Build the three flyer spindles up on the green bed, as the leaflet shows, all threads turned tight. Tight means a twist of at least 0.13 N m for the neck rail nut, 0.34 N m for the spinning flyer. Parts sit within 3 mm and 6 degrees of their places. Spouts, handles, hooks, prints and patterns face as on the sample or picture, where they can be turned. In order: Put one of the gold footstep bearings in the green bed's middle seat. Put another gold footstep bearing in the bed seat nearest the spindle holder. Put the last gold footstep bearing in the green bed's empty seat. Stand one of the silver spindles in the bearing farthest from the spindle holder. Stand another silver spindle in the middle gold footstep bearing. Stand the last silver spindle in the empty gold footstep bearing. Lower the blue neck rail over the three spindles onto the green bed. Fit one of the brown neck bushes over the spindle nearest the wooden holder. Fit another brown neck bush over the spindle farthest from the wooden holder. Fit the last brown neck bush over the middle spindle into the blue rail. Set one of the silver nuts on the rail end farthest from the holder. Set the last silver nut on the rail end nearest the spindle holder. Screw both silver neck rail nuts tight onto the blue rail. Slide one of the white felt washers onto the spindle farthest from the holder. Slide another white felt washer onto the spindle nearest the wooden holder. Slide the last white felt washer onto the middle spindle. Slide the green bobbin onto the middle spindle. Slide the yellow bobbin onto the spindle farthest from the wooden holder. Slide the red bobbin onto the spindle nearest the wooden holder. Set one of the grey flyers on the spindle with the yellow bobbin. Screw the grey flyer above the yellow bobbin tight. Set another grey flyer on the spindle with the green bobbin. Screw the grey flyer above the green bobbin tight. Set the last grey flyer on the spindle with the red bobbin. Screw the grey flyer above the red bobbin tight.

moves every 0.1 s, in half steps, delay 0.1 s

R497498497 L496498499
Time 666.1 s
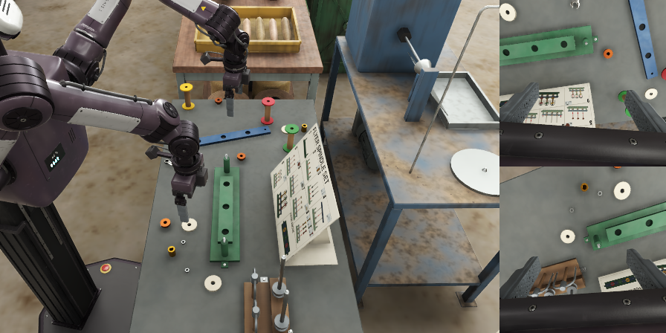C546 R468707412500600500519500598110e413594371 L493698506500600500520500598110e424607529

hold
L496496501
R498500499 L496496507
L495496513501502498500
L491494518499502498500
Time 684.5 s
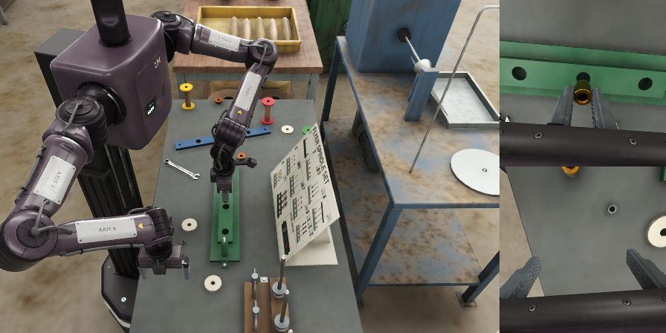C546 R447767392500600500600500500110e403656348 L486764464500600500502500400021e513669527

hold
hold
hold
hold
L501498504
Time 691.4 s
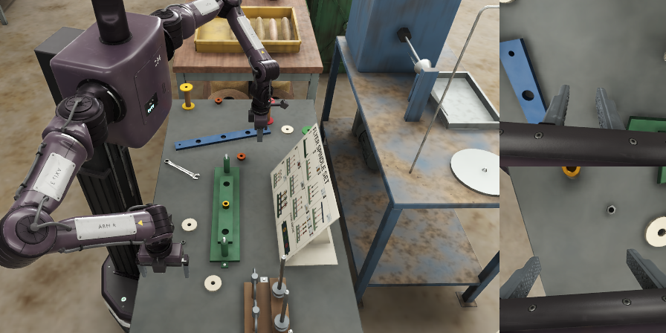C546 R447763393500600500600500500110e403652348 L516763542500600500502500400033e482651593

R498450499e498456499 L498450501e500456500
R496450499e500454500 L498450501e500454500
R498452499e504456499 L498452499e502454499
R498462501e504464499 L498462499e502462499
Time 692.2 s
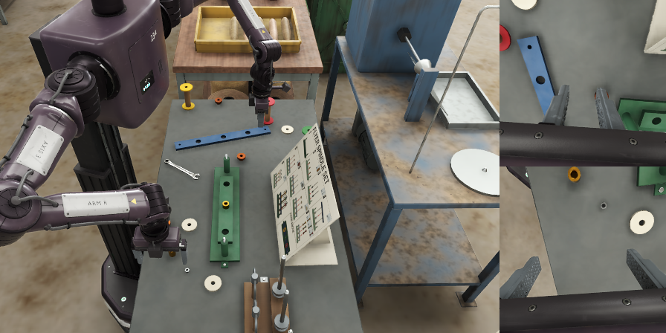C546 R447746393500600500600500500110e403635348 L516746542500600500503500400033e482634593

hold
hold
hold
hold
R497506510500506500460
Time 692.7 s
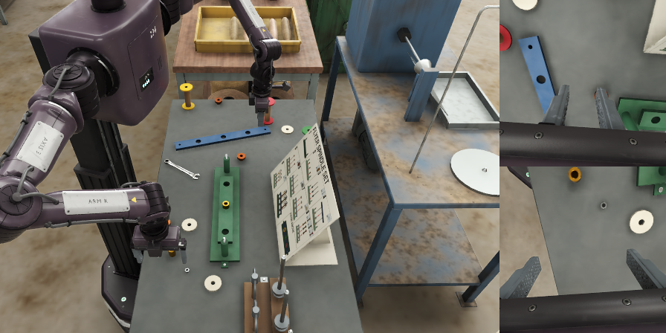C546 R447746393500600500600500500110e403634348 L516746542500600500502500400033e483634593

R496518522500512500460e525516500
R495534542500520500460e551528503
R495548559500530500500
R497554567499536498460
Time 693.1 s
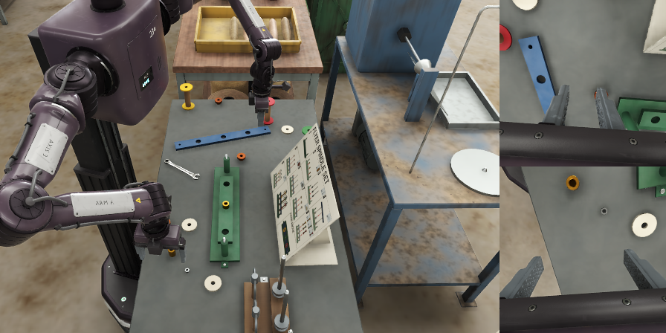C546 R446750398499600500600501491096e409638348 L516746542501600500503500400033e483633593

R494556571500538500460
R493556568500536500468
R494552563501532498500
R494538548501524498500
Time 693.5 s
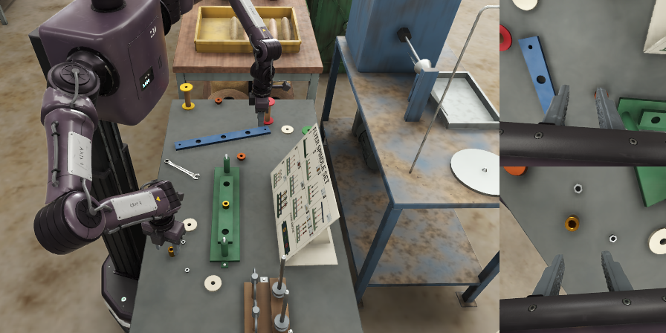C546 R446764414499600500592500462037e430653354 L516746542500600500502500400033e483633593

R496522530500516500500
R497510512500508500500
hold
hold
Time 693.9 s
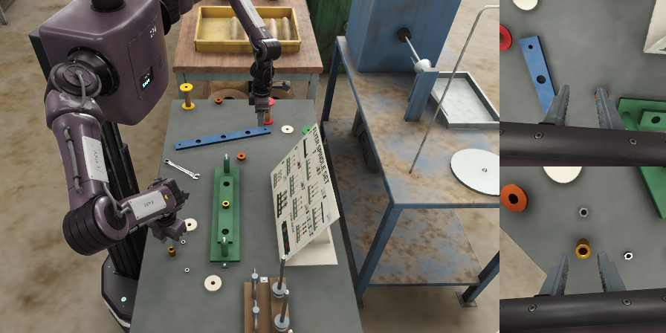C546 R446769420500600500588500452037e433657357 L516746542500600500502500400033e483633593

R498498499
R498500499
R500508500
R500518500
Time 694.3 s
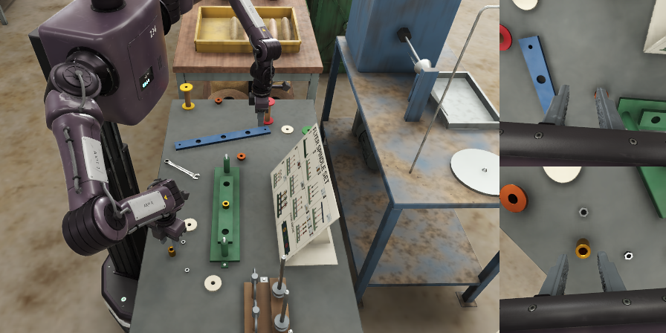C546 R446769420500600500588500452037e433657357 L516746542500600500502500400033e483633593

R501528498
R498534499
R496528499
R498518499501500498500
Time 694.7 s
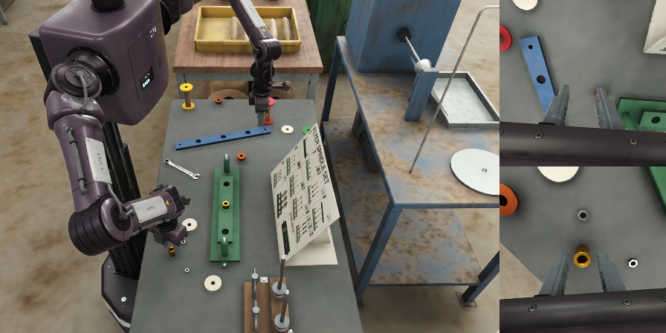C546 R446776420500600500588500452037e434660359 L516746542500600500502500400033e483633593

hold
R498502499
hold
R498500499500500500463
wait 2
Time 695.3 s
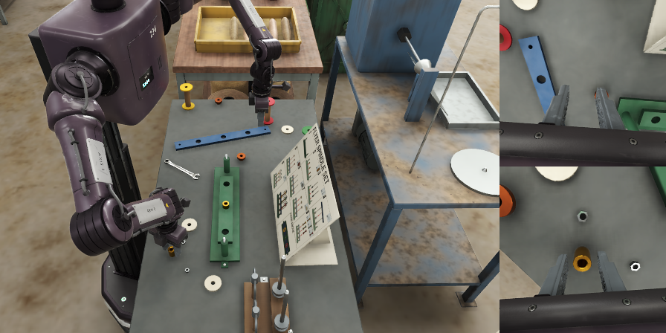C546 R446777420500600500588500452037e434661359 L516746542500600500502500400033e483633593

hold
hold
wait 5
R497498497
hold
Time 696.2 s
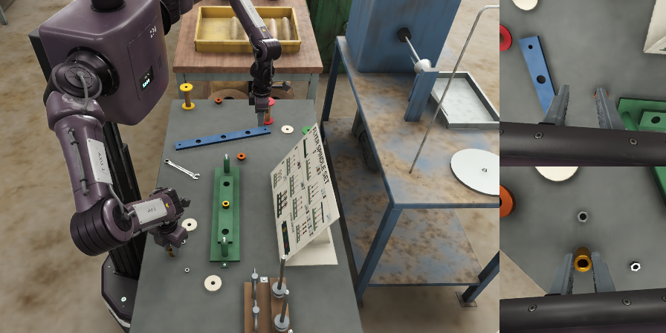C546 R446777420500600500588500452021e434661359 L516746542500600500502500400033e483633593

R496498499
hold
hold
R498488499
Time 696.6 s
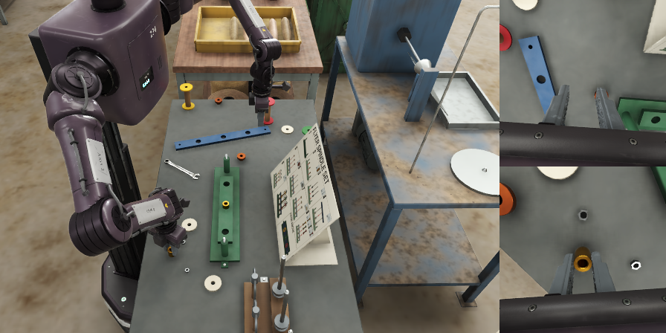C546 R446777420500600500588500452021e434661359 L516746542500600500502500400033e483633593

R500474500
R510464503500504500500
R520460509500508500500
R541470519500516500500
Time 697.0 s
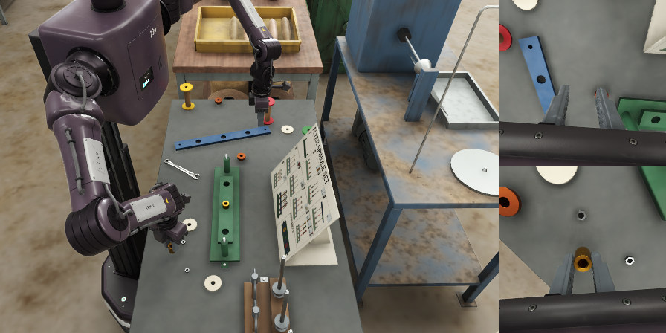C546 R447771420500600500587500450021e433659358 L516746542500600500502500400033e483633593

R561482528500524500500
R577486537500528500500e561514537
R587486539500530500500
R589486540500532500500
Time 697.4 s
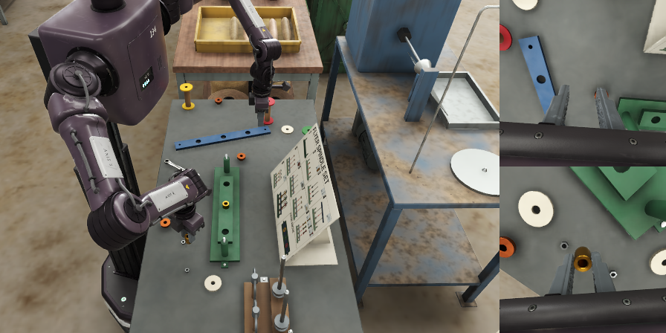C546 R464767428500600500574500433021e445661365 L516746542500600500502500400033e483633593

R586486541500534500500
R581486538500532500500
R570486533500526500500
R552490524501518498500
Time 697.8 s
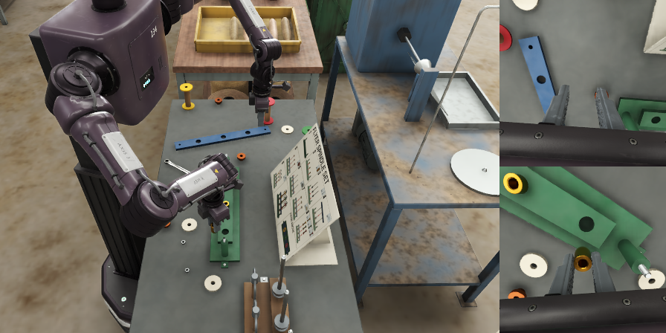C546 R483764436500600500557500418021e456663374 L516746542500600500502500400033e482633593

R529494514501512498500
R511496505
hold
R499498498500500500500
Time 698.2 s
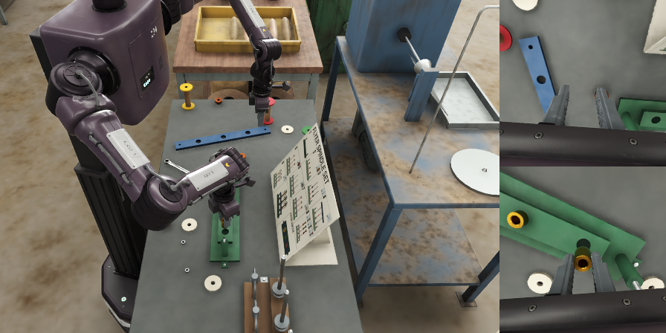C546 R487763438500600500552500415021e458664376 L516746542500600500502500400033e482633593

hold
R498500499
R498510499
R499520498
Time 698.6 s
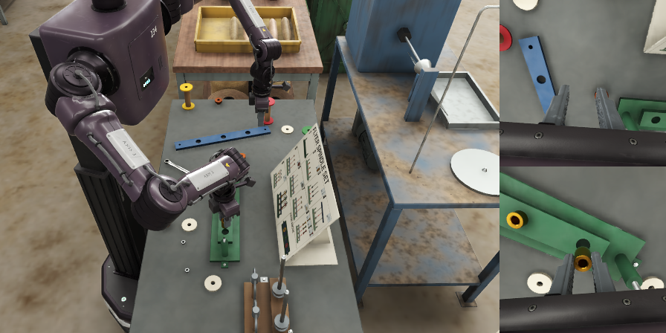C546 R487764438500600500552500415021e458664377 L516746542500600500502500400033e482633593

R499528498
R499530498498500499500
R499526498
R498518499
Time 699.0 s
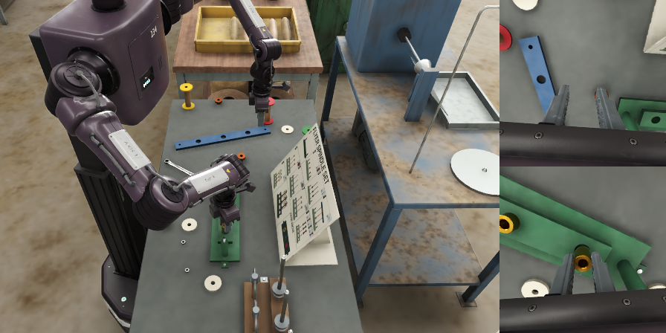C546 R487771438500600499552499415021e458667379 L516746542500600500502500400033e482633593

R498516499
R499518498
R499526498
R499530498
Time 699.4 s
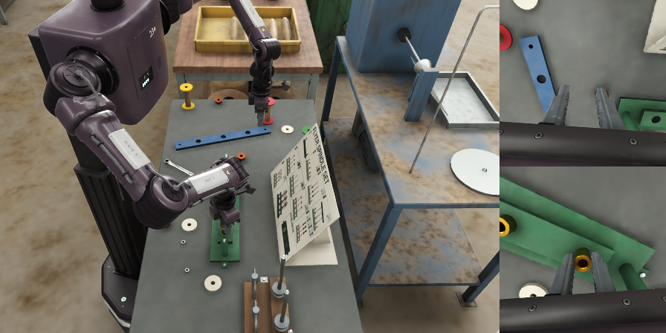C546 R487773438500600499552499415021e458668380 L516746542501600500502500400033e483633593

R499532498
R499528498
R499524498
hold
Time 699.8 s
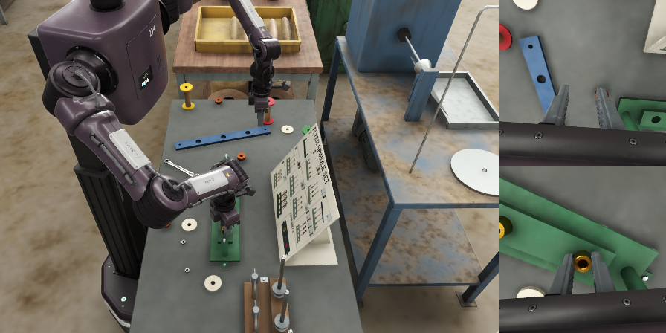C546 R487775438500600499552499415021e458668381 L516746542501600500502500400033e483633593

hold
R499512498
R499502498
R499498498
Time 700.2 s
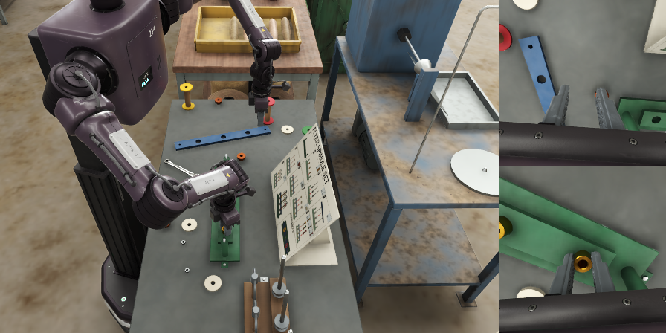C546 R487775438500600499552500415021e458669380 L516746542500600500502500400033e483634593

R499500498500500500512
hold
hold
hold
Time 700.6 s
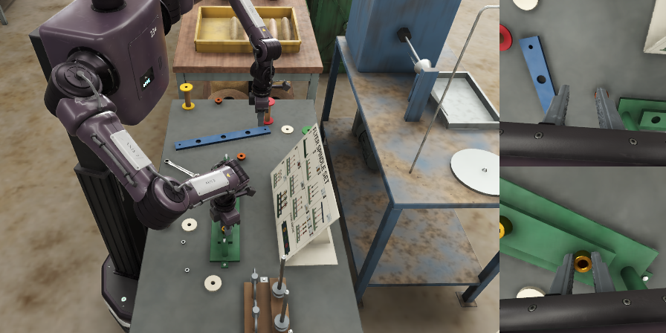C546 R487775438499600499552500415024e458668380 L516746542500600500502500400033e482633593

R500498500
R498498499
R498496499 L496500501500500500503
R496484499 L491508510
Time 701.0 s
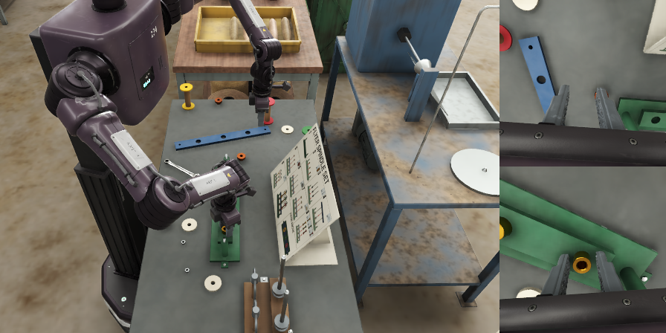C546 R488774438500600499552500415033e458668380 L516746542500600500502500400033e482633593

R499466498 L488520524
R508444486 L481536542
R520426472 L476548560
R532418455 L474554576
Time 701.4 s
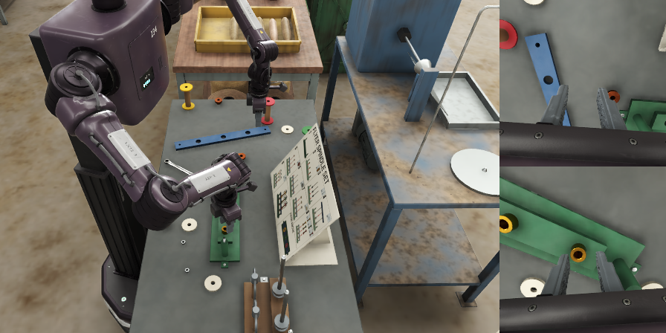C546 R490763435500600499552499415033e458663376 L513754551500600500502500400036e478635596

R540420440 L476554585
R546422434 L478550591
R546422435e503436474 L482544594
R546422435e511418480 L489534598
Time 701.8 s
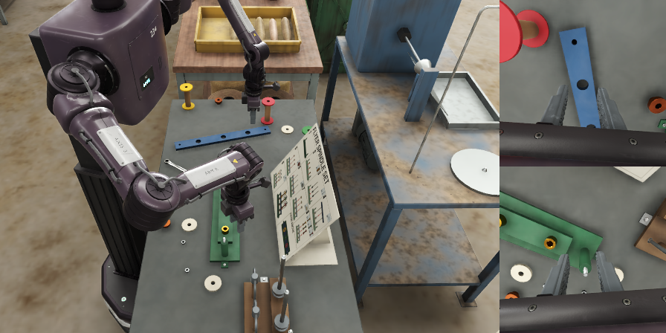C546 R498748424500600499552500415033e456655370 L509764568500600500502500400036e473636599

R546422435e506422483 L496526602
R546422435e503430488 L504514604
R546422434e502430492 L512504604e489504501
R546422434e503424497 L523498601
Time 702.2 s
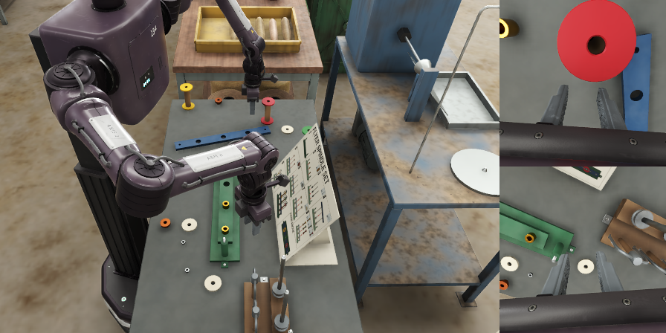C546 R510728408500600499552500415033e456634365 L510769594500600499502499400036e469636600

R546422435e508420508 L532498597
R548420436e505418512 L551496582
R548422434e507442514 L559498565
R543426437e506452516 L550498540
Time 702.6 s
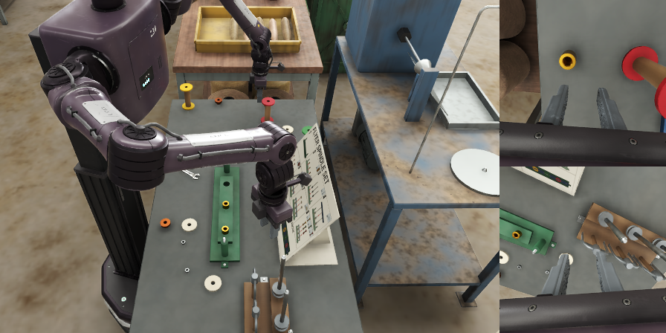C546 R521711393500600499552500415033e457618366 L520769613500600499502499400036e475640597

R537432444e511452521 L532496519e525522484
R528448458e515468522 L515496506
R515468473
R504484486
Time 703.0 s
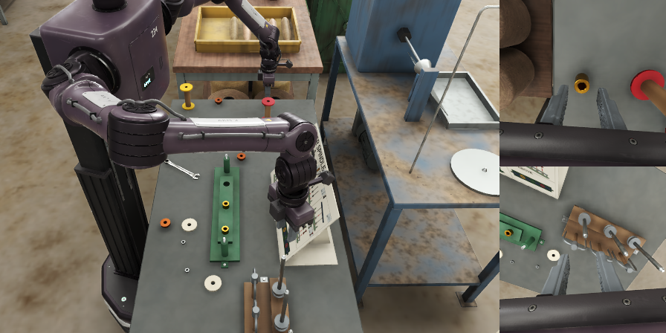C546 R528700385499600499552500415033e457611368 L525769615500600499503499400036e478642595

hold
hold
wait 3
R496500499 L497498497
hold
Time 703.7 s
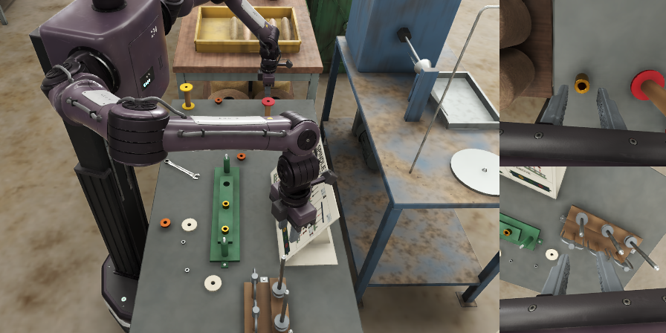C546 R528699384500600499552500415033e458610369 L525769615500600500502500400036e478642595

hold
hold
L496506499
L496516499
L496526499
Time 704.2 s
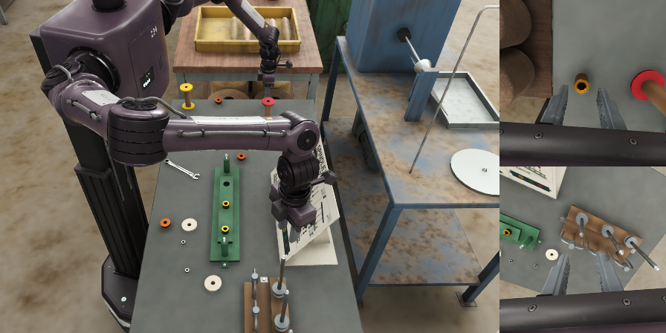C546 R528699384500600499552500415033e458610369 L525770615500600500502500400036e479643594

L496530501502500501500
L496526499
L498516499
L498506499
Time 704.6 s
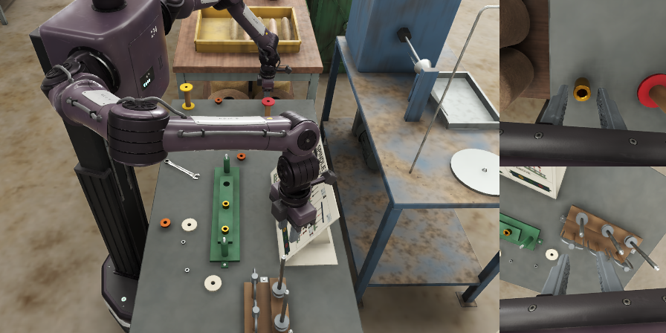C546 R528699384499600499552500415033e458610369 L525777615500600500502500400036e481648592

hold
hold
L496498499500500500464
hold
hold
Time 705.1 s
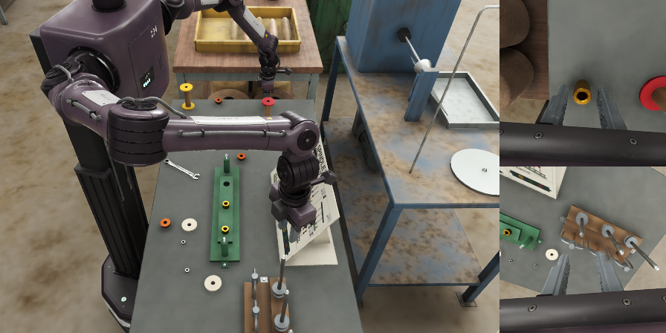C546 R528699384500600499552500415033e458610369 L525777615500600500502500400036e481648591

hold
hold
hold
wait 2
L499482498
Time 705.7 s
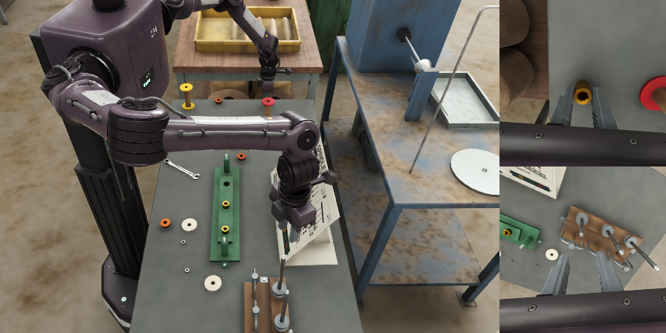C546 R528699384500600499552500415033e458610369 L525777615500600500502500400022e481648591

L501468496
L515458489
L533454476
L553460454
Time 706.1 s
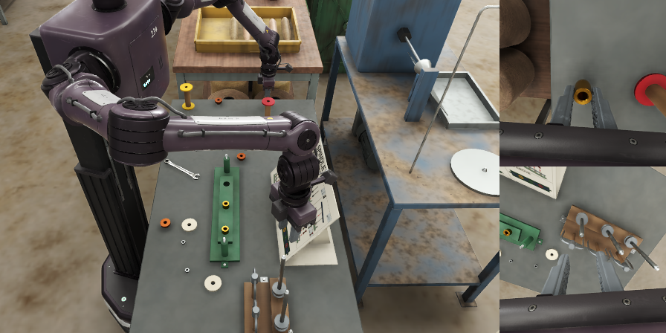C546 R528699384500600499552499415033e458610369 L527771614500600500502500400022e480643593

L563470434
L555478415
L537480404
L519480395
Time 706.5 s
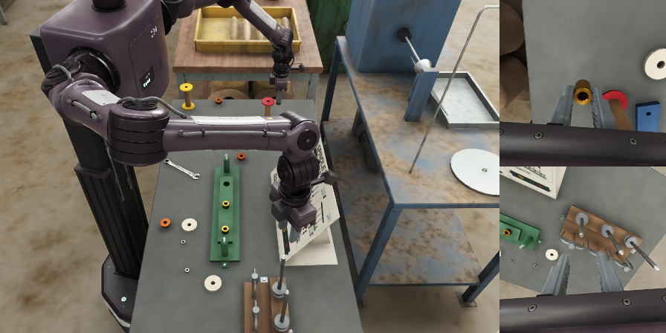C546 R528699384499600499552500415033e458610369 L540765598500600500502500400022e486642590

L501482395
L487486393
L478488393e513494491
L472490393e513494491
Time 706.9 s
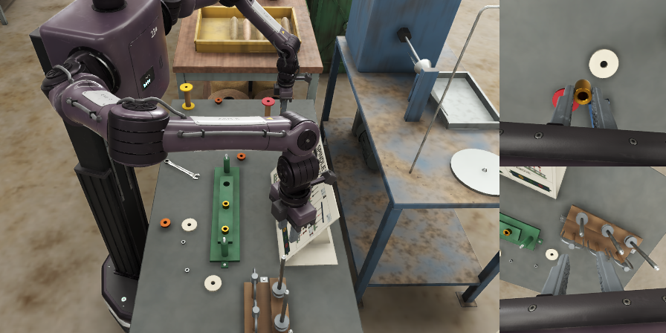C546 R528699384500600499552499415033e458610369 L539762575500600501502501400022e487641589

L465492396e513500489
L458494400
L453494401
L449496404
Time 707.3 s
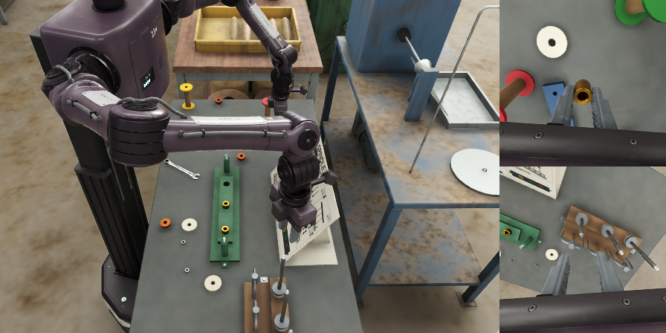C546 R528699384499600499552500415033e458610369 L532761553500600501502501400022e489641587

L447496403498500499500
L441500408
L439500408e529516466
L439500410e533518461
